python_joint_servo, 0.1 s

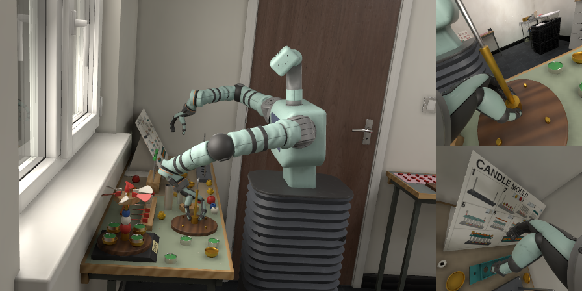R joints 71 87 -61 116 92 -105 127, 501 -381 223, 0 0 -100, 70 -71 0, 60, tips 13 3 105, 20 76 105, 5 76 105. L joints 81 41 -97 78 152 -122 -74, 413 233 35, -4 42 -90, 100 9 -1, 22, tips 12 -20 104, 20 -54 105, 5 -55 105. Torso joints 240. Base. Camera 490 1793 689, -9 -97 -23, -99 7 9
right.servo_j([1.242, 1.513, -1.068, 2.021, 1.603, -1.840, 2.221])
right.gripper.move(0.060)
right.move_thumb(0.013, 0.003, 0.105)
right.move_index(0.020, 0.076, 0.105)
right.move_middle(0.005, 0.076, 0.105)
left.servo_j([1.422, 0.717, -1.700, 1.358, 2.647, -2.134, -1.287])
left.gripper.move(0.022)
left.move_thumb(0.012, -0.020, 0.104)
left.move_index(0.020, -0.054, 0.105)
left.move_middle(0.005, -0.055, 0.105)
torso.move(0.240)
base.move(0.000, 0.000, 0.000)

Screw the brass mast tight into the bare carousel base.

right.servo_j([1.242, 1.514, -1.068, 2.022, 1.603, -1.839, 2.221])
right.move_thumb(0.013, 0.003, 0.104)
left.servo_j([1.425, 0.715, -1.701, 1.364, 2.644, -2.140, -1.289])
left.gripper.move(0.006)
left.move_thumb(0.014, -0.041, 0.098)
left.move_index(0.019, -0.045, 0.103)
left.move_middle(0.005, -0.046, 0.102)
